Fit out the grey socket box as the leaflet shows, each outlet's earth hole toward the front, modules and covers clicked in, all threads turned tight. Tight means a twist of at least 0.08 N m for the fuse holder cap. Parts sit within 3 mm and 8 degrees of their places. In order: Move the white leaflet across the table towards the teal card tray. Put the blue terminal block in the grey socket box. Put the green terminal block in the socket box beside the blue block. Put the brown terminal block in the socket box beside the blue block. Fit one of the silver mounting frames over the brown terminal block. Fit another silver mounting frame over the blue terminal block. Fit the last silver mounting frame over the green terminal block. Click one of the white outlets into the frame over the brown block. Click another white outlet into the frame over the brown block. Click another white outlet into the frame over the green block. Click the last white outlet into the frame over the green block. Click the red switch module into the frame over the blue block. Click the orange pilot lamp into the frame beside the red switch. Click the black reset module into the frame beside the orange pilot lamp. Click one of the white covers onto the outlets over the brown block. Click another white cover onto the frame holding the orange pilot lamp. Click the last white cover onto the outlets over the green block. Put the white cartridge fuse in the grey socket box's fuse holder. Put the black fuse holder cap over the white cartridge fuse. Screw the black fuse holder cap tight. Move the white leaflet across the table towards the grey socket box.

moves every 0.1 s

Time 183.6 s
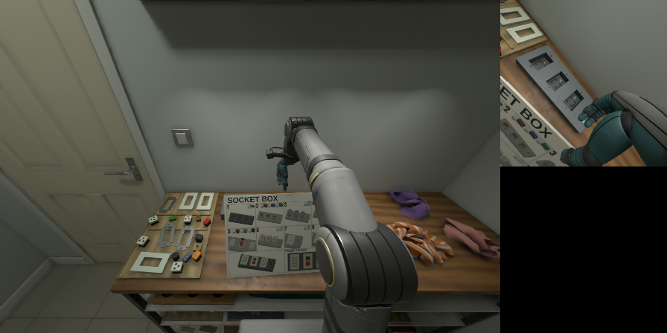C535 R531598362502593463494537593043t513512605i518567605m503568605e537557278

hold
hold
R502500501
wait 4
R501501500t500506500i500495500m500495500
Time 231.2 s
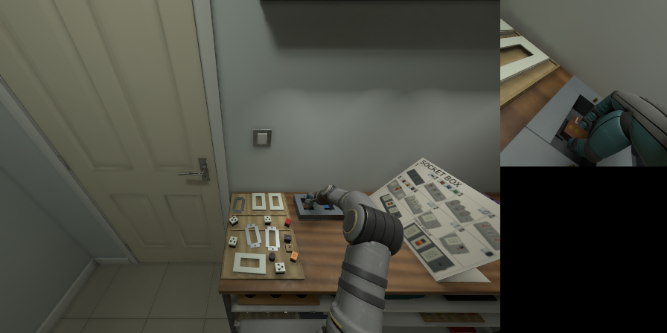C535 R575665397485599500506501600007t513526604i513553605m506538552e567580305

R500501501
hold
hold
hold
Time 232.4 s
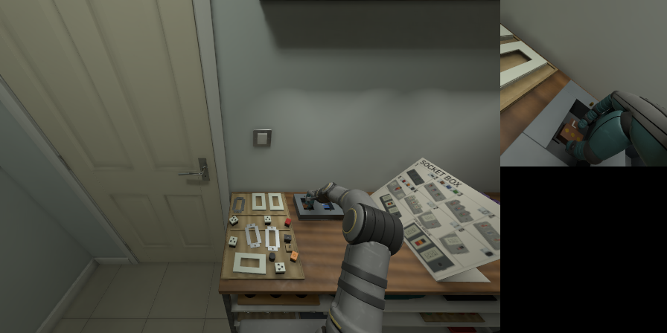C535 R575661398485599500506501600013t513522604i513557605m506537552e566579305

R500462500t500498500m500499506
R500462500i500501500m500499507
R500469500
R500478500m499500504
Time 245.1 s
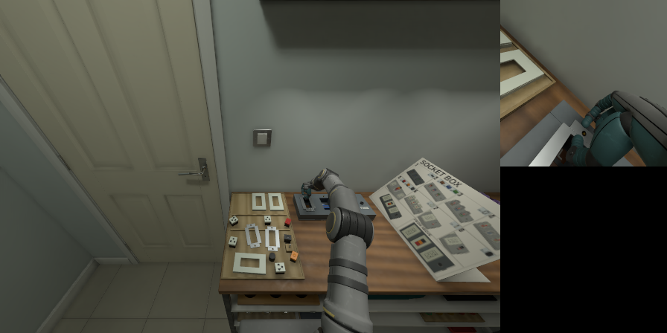C535 R573659409486598488494511599007t515525591i515552591m505538553e563593315

R500501500499504500500
R500500500500505500500
R500500500500502500500
R500500500500499500500
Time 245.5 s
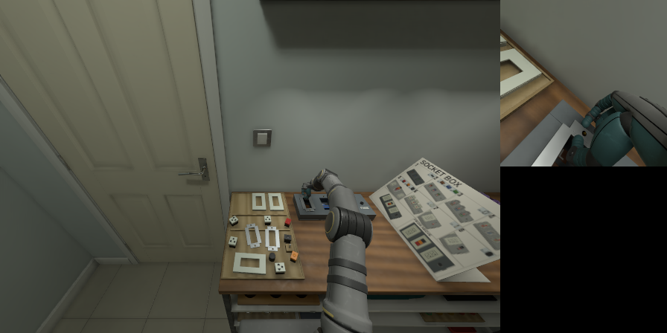C535 R573660409486598489498511599007t514525591i515552591m505538553e563593315

hold
R500500500500498500500
hold
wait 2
R500496500
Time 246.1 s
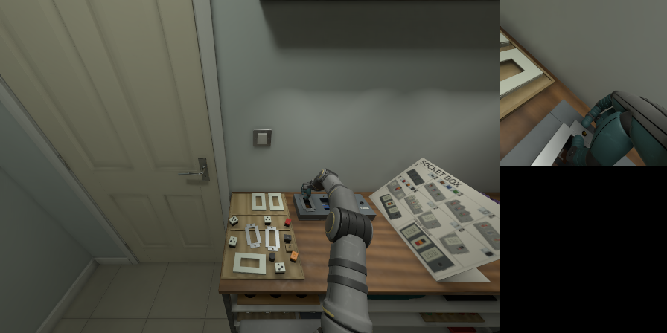C535 R573660409486598489496511599007t515525591i515551591m505538553e563593315

R500491500
R500488500
R500487499
hold
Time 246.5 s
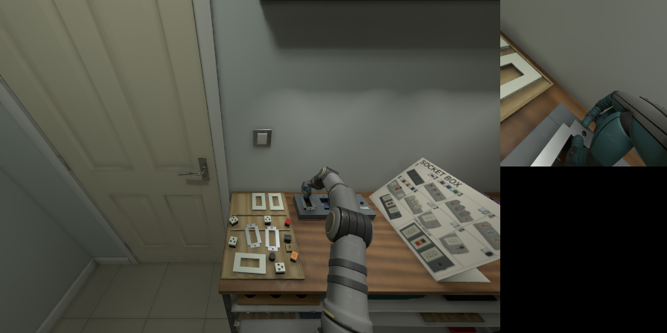C535 R573657409486598489496511599007t515525591i515551591m505538553e563592314

R500495500
hold
hold
hold
R501501499501501502500
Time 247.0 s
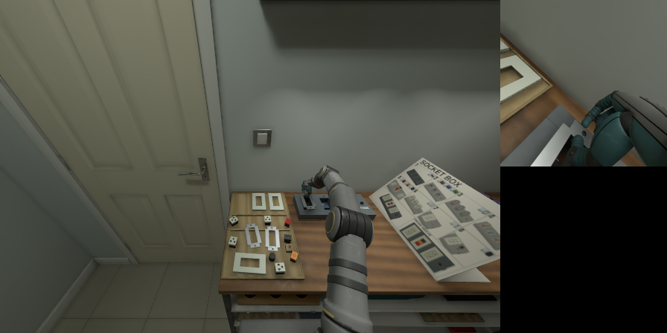C535 R573656409486598488496511599007t515525591i515551591m505538553e563592314

R502503499502501504500
R502505499503501505500
R501506500502501504500
R500506500
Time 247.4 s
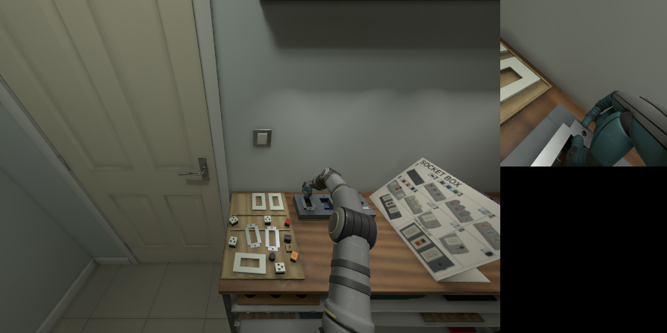C535 R573657409482598491496508600007t515525591i515551591m505538553e565592314

R500507500499500501500
R501507501497498501500
R501507501495497500500
R500504500496499500500t501514492i502489495
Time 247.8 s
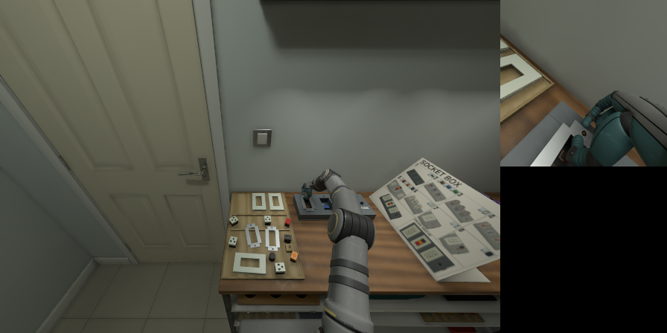C535 R573660409481597488495511599007t515525591i515551591m505538553e565595315

R500502499498502500500
R500500499499504500500
R500500500500505500500
R500501500500502500500
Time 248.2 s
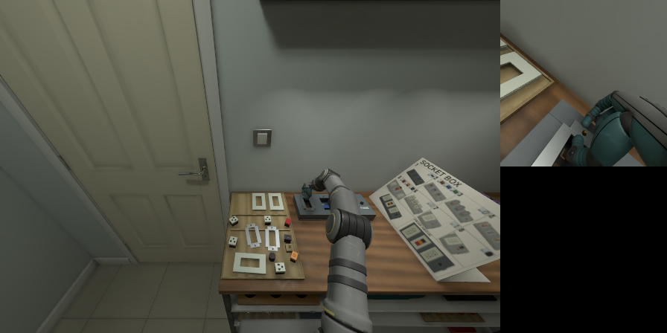C535 R573660409480597487498513599007t514525591i515552592m505538553e564595316

R500501500500499500500
hold
R500501500500498500500
hold
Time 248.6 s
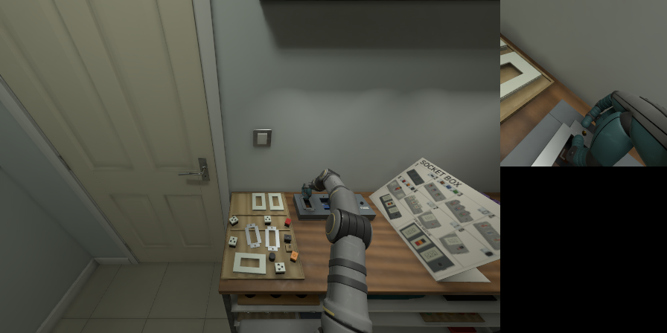C535 R573660409481597487497513599007t514525591i515552592m505538553e564596316

hold
hold
R500497500
R500493500
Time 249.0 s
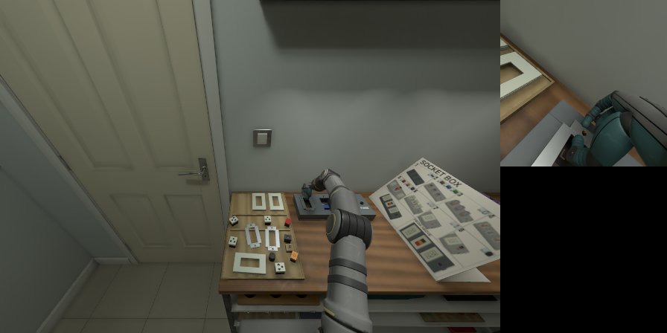C535 R573660409481597487497512599007t515525591i515552592m505538553e564596316

R500489500
R500487500
R500490500
hold
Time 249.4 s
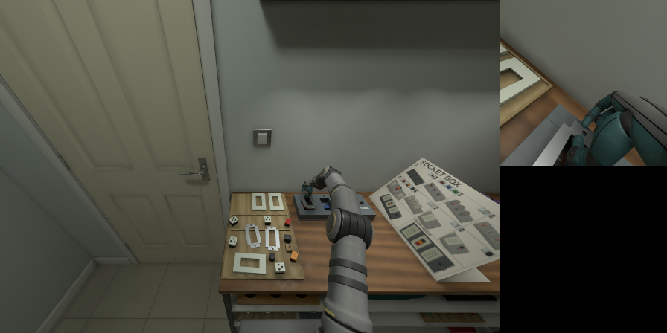C535 R573656409481597487497513599007t514525591i515552592m505538553e564594315

hold
hold
R500500499502500500500
R500500499504500500500
R501500498507501500500
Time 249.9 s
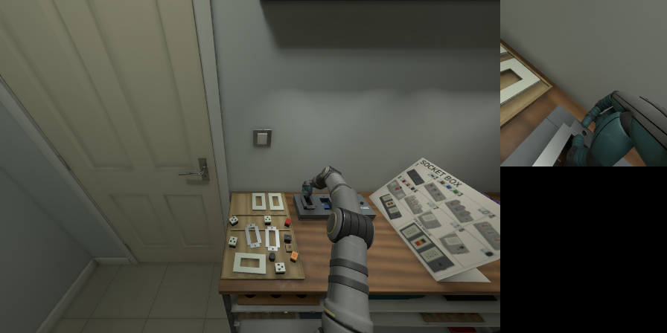C535 R573656409481597489497511599007t514525591i515552592m505538553e564593314

R501500498509501500500
R501502498508501501500t501513493i503488493
R500503499505501501500
R500505500
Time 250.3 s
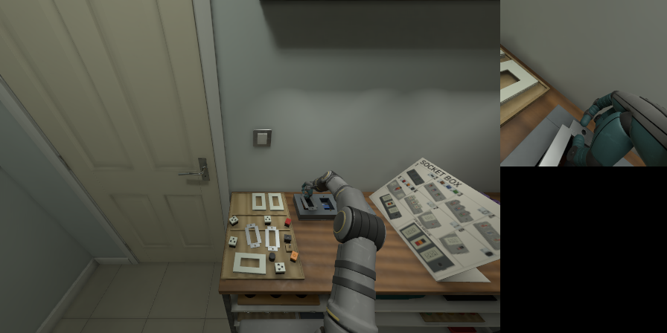C535 R573657409480598498498502600006t514525590i518552592m505538553e566589311

R500506500500500500500
R500507500497498500500
R501507501495497500500
R500505501496499500500
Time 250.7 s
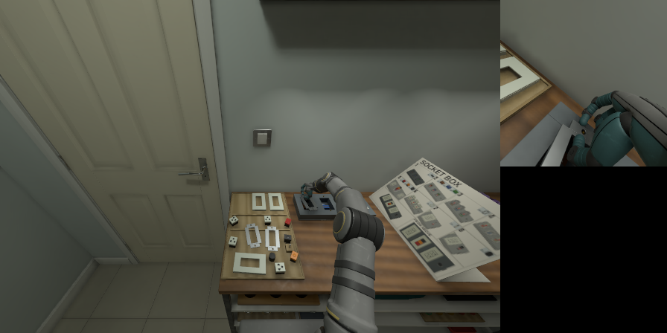C535 R573659409480598495496504600006t514526590i519552592m505538553e566591312

R500503500498502500500
R500501500500504500500
R500501500500505500500
R500501500500502500500t503512494
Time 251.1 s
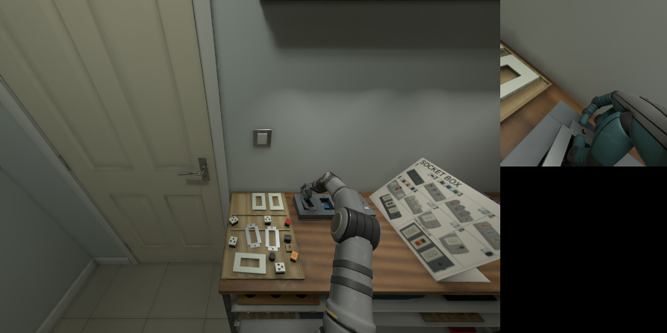C535 R573660409480598494500506600006t514526590i519552592m505538553e566591313

R500501500500499500500
hold
R500501500500498500500
hold
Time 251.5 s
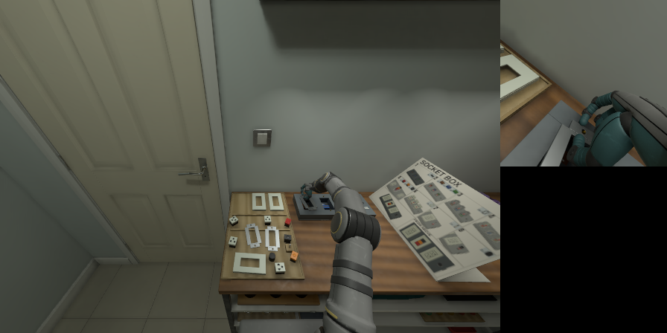C535 R573660409480598494499506600006t514526590i519552592m505538553e566591313

hold
hold
R500497500
R500493500
R500489500
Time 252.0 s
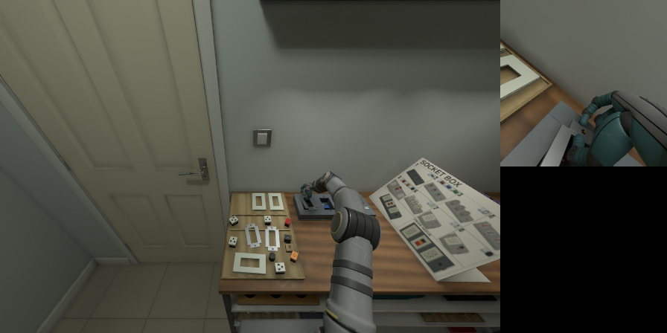C535 R573659409480598494498506600006t514526590i519552592m505538553e566591313

R500487500
Rt504512494i499487492
R500495500
hold
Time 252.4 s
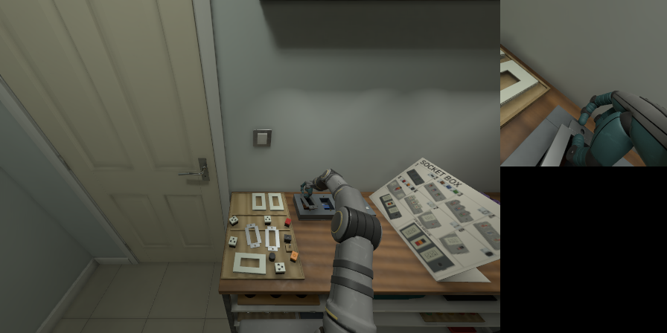C535 R573656409480598494498506600006t515525590i521551592m505538553e565590312

hold
hold
R501499499500501499500
R501499499501503498500
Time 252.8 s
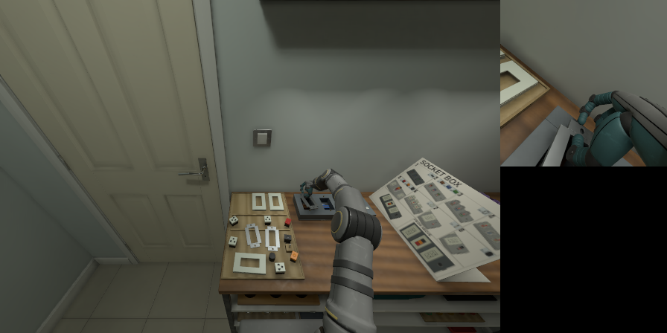C535 R573656409480598494498506600006t515525591i521551592m505538553e565590312

R500499499503507497500
R500500499504510496500t504513494i496487491
R500500498505512495500
R501500498505512494500
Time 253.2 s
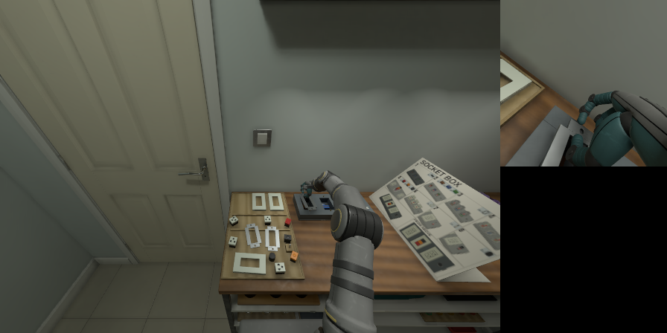C535 R574656409484599500508501600007t516525591i522551592m505538553e563585311

R500500499504510495500t505514492
R500502499502507497500
R500504500
R500507500499501499500
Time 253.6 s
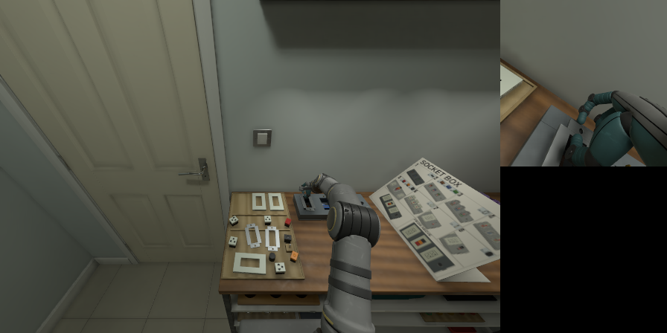C535 R574657409488599505518497598007t516525591i522551592m505538553e559582310

R500509500497498499500t504513493
R500509500495497499500
R501506500496499500500
R501504500497502500500
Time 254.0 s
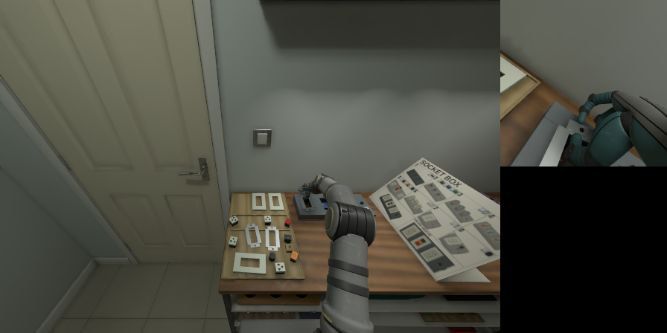C535 R574659409489599501516501599007t518525591i523551592m505538553e559584311

R501504500499505500500
R500504500499505500500
R500504500500502500500
R501504500500499500500
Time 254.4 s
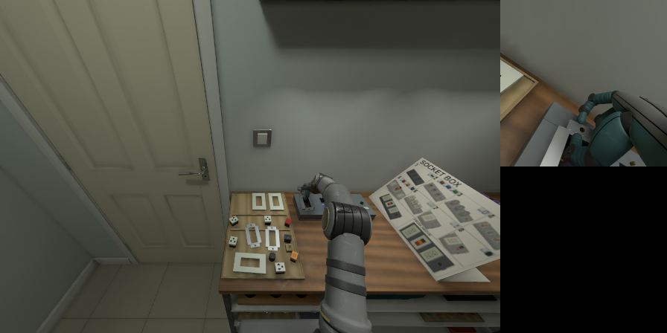C535 R574659409489599500520502598007t517525591i523551592m505538553e557584312

hold
hold
R501504500499499500500
hold
